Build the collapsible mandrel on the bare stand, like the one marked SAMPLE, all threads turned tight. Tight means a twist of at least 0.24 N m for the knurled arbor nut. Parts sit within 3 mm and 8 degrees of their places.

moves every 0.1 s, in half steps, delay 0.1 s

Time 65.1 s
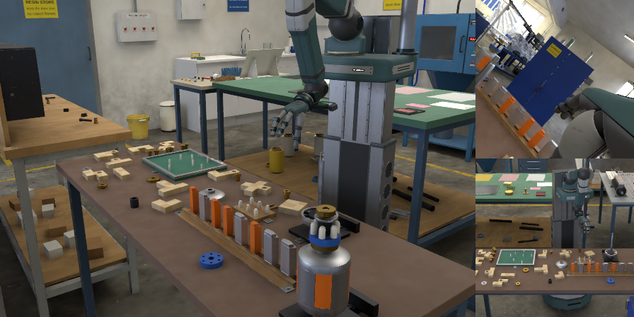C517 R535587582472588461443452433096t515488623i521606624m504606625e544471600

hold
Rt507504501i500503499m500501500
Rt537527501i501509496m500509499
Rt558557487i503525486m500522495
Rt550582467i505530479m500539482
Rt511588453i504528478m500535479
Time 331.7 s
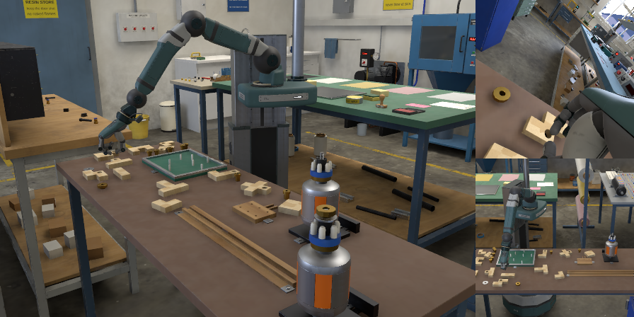C517 R377621661500600499407500464006t517527607i519553608m506543574e457502697

Rt500505500
Rt500505500m500500501
R499500502t500501500i499506500
R489502509500502500500t499488500i497521500
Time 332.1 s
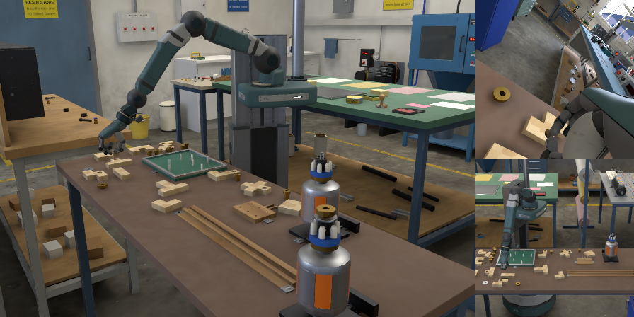C517 R377621661500600499407500464000t517533606i519551608m507544574e457502697

R473508520500504500500t498483502i497524500
R450514536500508500500
R434520548500512500500t499491501i499510500
R422524557500512500500t499496500
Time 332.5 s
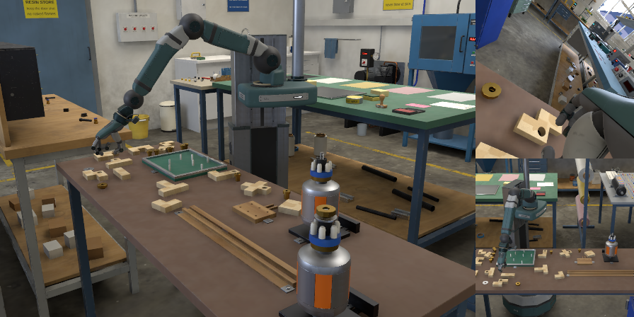C517 R371622665500600500406500467024t516519608i516574608m507543574e454506699

R418526560500512500500
R420528561502512501500t500499500
R425532557500510503500
R440534546500508503500
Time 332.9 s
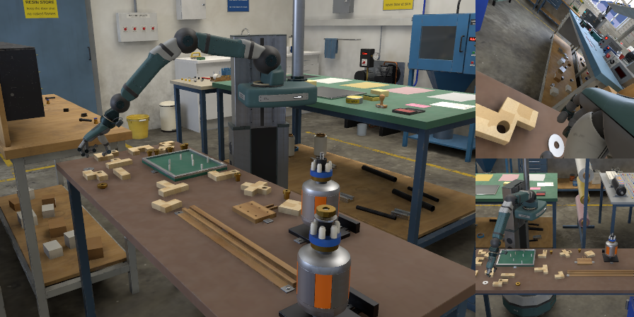C517 R354628677501600500403501476030t515515608i516578608m506543574e448520705

R458534531499506502500
R477530518
R491524509
R498518503500500500500
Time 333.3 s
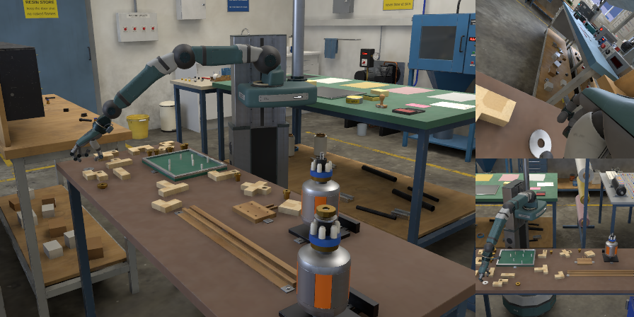C517 R345635684500600500402500481031t516515608i516579608m506543574e445534708

R499512502
R500508500
hold
hold
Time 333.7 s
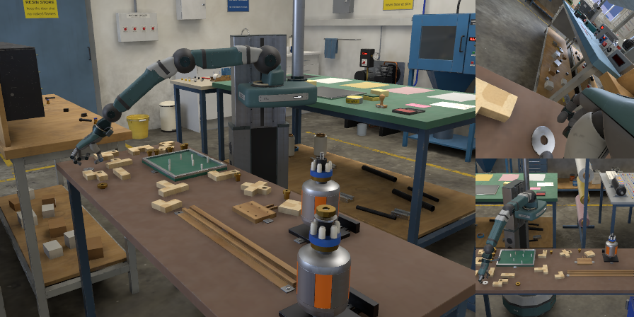C517 R344638685501600500402501481031t516515608i516579608m506543574e444537709

R500510500
R502522501
R503524500
R503520500
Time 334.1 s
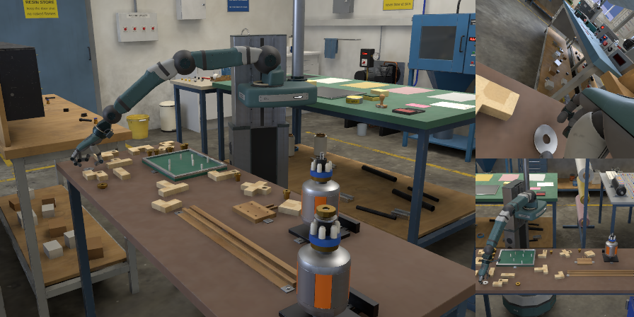C517 R344640685500600500402500481031t516515608i516579608m506543574e444540708

R500512500
R500508500
R500506500
hold
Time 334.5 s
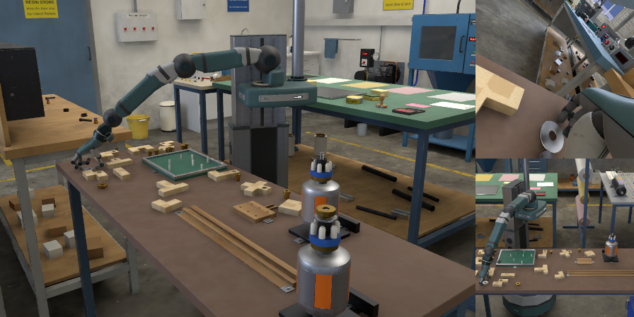C517 R344643685500600500402500481031t516515608i516579608m507543574e445542708

hold
Rt501503498i501495499
Rt501504498
hold
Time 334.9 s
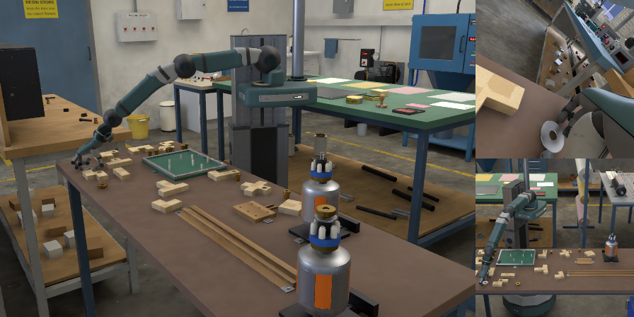C517 R344643685500600500402500481028t516517607i516576608m506543574e445543708

Rt500505500i500495500
hold
Ri500496500
Rt500499500i500499500
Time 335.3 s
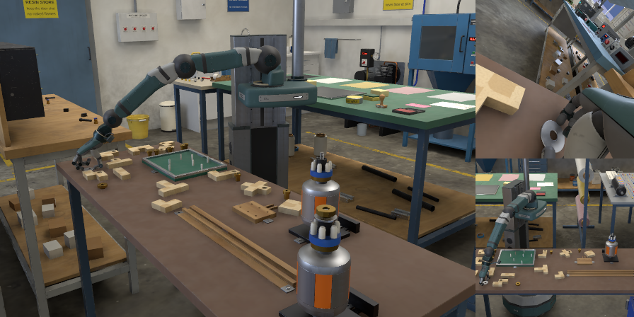C517 R344643685500600500402500481022t516521607i517572607m506543574e445543708

Rt500501499i500497499m500500498
Rt500502499m500500497
R500500500t501504499i501496499m500500497
Rm500500497
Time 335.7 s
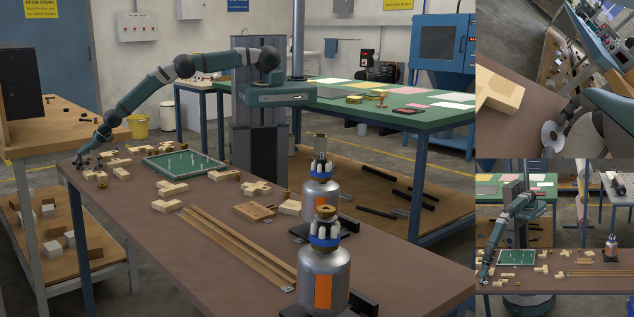C517 R344643685500600500402500481022t516520606i517571607m507543572e445543708

Rm500500497
Rm500500497
R500500500m500500497
R500496500
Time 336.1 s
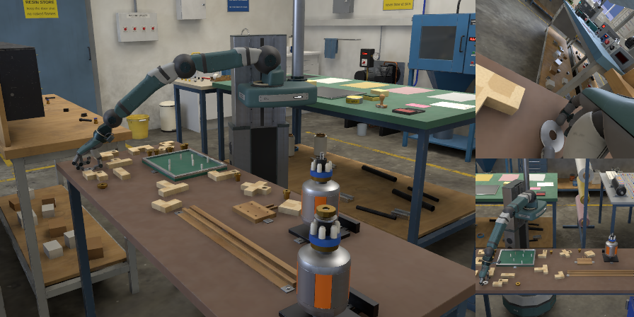C517 R344643685500600500402500481021t517521607i517571607m507544568e445543708

R500494500t500503499i500496499m500500497
R500490500
R500486500
R500484500
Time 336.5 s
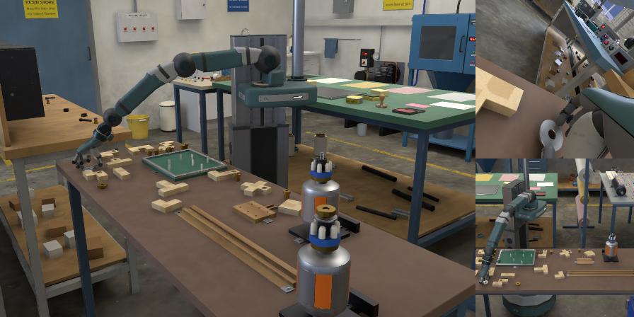C517 R344642685500600500402500481021t517521607i517571607m507544565e444542708

R500482500
R500484500
R502488501
hold
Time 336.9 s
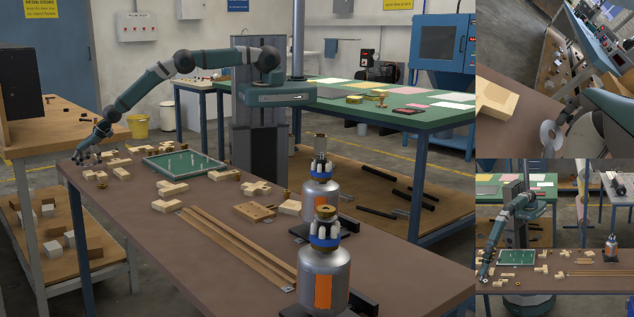C517 R344639685500600500402500481021t517521607i517571607m507544565e444538708

R500496500
hold
hold
R501492498
R505480496
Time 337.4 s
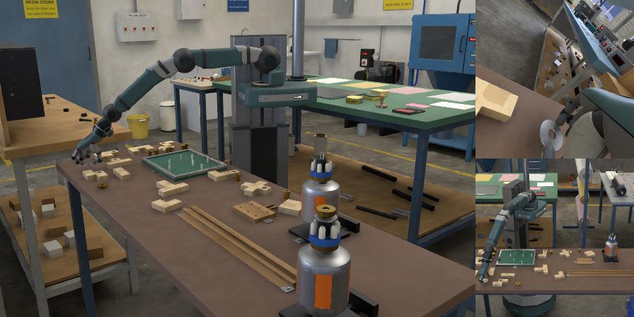C517 R344638685500600500402500481021t517521607i517571607m507544565e444537708

R519468487500498500500
R537458472500494500500
R563452454500490500500
R585450440500488500500
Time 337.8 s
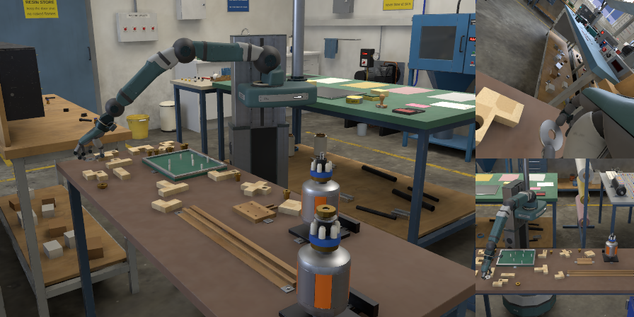C517 R350631681500600500402500478021t517521607i517571607m507544565e446527707

R598452432500486500500
R600456429500484500500
R601460424501482498500
R602462423501482498500
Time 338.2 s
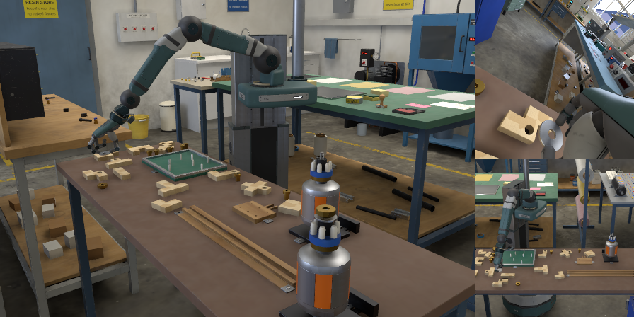C517 R370621667499600500406499467021t517521607i517571607m507544565e453507700

R603464424500482497500
R605464422500482497500
R603464421500480500500
R603466421500478500500
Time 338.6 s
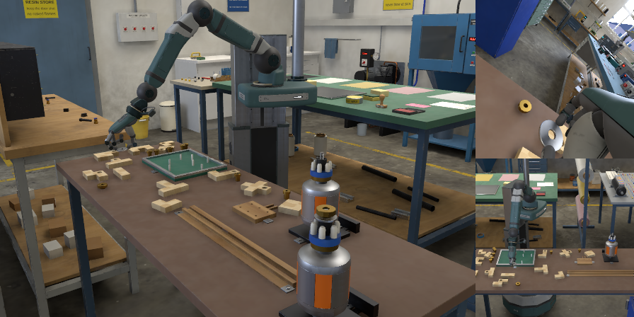C517 R392613651499600500411499454021t517521607i517571607m507544565e464493693

R606468421501478498500
R606468421500478497500
R604468420498476499500
R604470420500476500500
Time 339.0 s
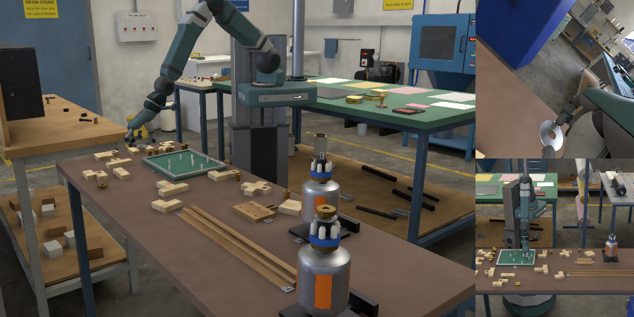C517 R411607637499600500418499442021t517521607i517571607m507544565e475483687

R606470421500476500500
R606470421500476497500
R606470421500474497500
R607470419500474500500
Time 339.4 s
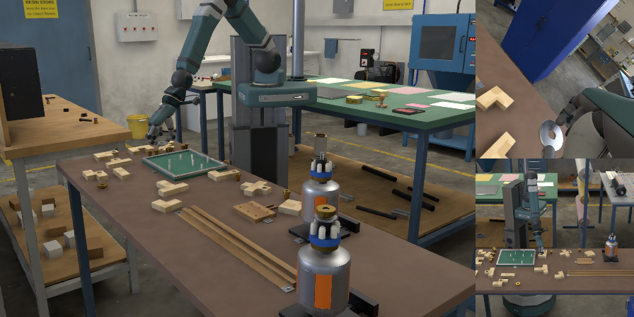C517 R435599619499600499432499427021t517521607i517571607m507544565e487477683

R609470420498474499500
R607470422498474499500
R607470422498474499500
R609472420498474499500
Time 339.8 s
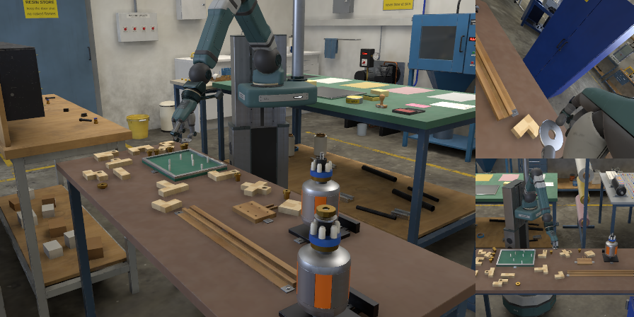C517 R457593603499600499447499415021t517521607i517571607m507544565e498474679

R609472420498476499500
R609472420498476499500
R607472422500476500500
R609474423500476500500
